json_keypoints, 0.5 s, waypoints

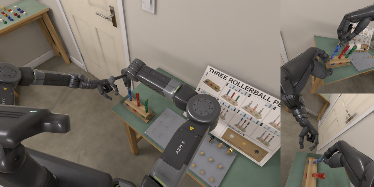R 563 3 164, 0 0 -100, 77 64 0, 0, tips 15 41 125, 24 52 126, 6 53 126, -10 40 66, -21 39 59. L 535 91 81, -34 -75 -57, -91 42 -1, 29, tips 15 -25 125, 24 -69 126, 6 -69 126, -10 -40 66, -21 -39 59. Base. Camera 17 -259 868, 57 21 -79, 29 -96 -5
{"right": {"points": [562.5, 3.5, 283.7, 554.9, -3.0, 163.8, 570.2, 9.8, 163.7], "thumb": [15.0, 40.5, 124.7], "index": [24.3, 52.1, 126.2], "middle": [6.5, 52.8, 125.6], "ring": [-9.8, 40.5, 66.2], "little": [-21.2, 39.2, 59.4]}, "left": {"points": [576.0, 180.8, 150.1, 512.9, 101.6, 81.2, 557.8, 80.9, 81.6], "thumb": [14.5, -24.7, 124.7], "index": [23.7, -69.3, 125.7], "middle": [6.3, -69.1, 125.7], "ring": [-10.0, -40.5, 65.8], "little": [-21.2, -39.0, 59.5]}, "base": [0.0, 0.0, 0.000]}

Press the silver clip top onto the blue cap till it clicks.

{"right": {"points": [562.4, 3.5, 276.9, 554.7, -3.0, 156.9, 570.0, 9.9, 156.9], "thumb": [15.6, 48.4, 122.1], "index": [22.6, 46.8, 124.3], "middle": [5.8, 47.9, 124.1], "ring": [-9.8, 40.4, 61.5], "little": [-20.3, 39.8, 55.9]}, "left": {"points": [576.0, 180.6, 150.3, 512.7, 101.6, 81.2, 558.1, 80.7, 81.6], "thumb": [14.7, -24.7, 124.7], "index": [23.3, -68.9, 125.7], "middle": [6.2, -69.0, 125.7], "ring": [-10.1, -40.9, 65.6], "little": [-21.4, -39.5, 59.1]}, "base": [-0.1, -0.1, 0.000]}
